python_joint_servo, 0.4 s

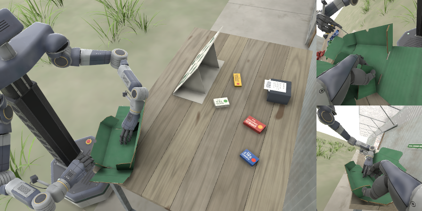R joints 57 52 -59 74 118 -94 -59, 454 -183 964, -20 61 -76, 26 79 56, 42, tips 15 18 124, 21 75 125, 4 76 125, -12 77 121, -27 78 110. L joints 37 70 -86 71 102 -74 -79, 507 115 845, 8 3 -100, 27 96 5, 31, tips 29 -51 119, 20 -59 124, 5 -134 117, -14 -122 115, -28 -103 103. Torso joints 550. Base. Camera 1052 -436 1922, -35 54 -76, 89 45 -9
right.servo_j([1.003, 0.902, -1.029, 1.284, 2.059, -1.635, -1.028])
right.gripper.move(0.042)
right.move_thumb(0.015, 0.018, 0.124)
right.move_index(0.021, 0.075, 0.125)
right.move_middle(0.004, 0.076, 0.125)
right.move_ring(-0.012, 0.077, 0.121)
right.move_little(-0.027, 0.078, 0.110)
left.servo_j([0.645, 1.224, -1.504, 1.232, 1.785, -1.295, -1.379])
left.gripper.move(0.031)
left.move_thumb(0.029, -0.051, 0.119)
left.move_index(0.020, -0.059, 0.124)
left.move_middle(0.005, -0.134, 0.117)
left.move_ring(-0.014, -0.122, 0.115)
left.move_little(-0.028, -0.103, 0.103)
torso.move(0.550)
base.move(0.000, 0.000, 0.000)

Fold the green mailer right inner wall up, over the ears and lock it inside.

right.servo_j([0.806, 1.037, -1.057, 1.301, 1.926, -1.562, -1.031])
right.gripper.move(0.043)
right.move_ring(-0.012, 0.076, 0.121)
right.move_little(-0.028, 0.079, 0.109)
left.servo_j([0.644, 1.216, -1.505, 1.219, 1.784, -1.293, -1.397])
left.gripper.move(0.016)
left.move_thumb(0.021, -0.059, 0.115)
left.move_index(0.020, -0.050, 0.122)
left.move_ring(-0.014, -0.122, 0.116)
left.move_little(-0.028, -0.104, 0.102)
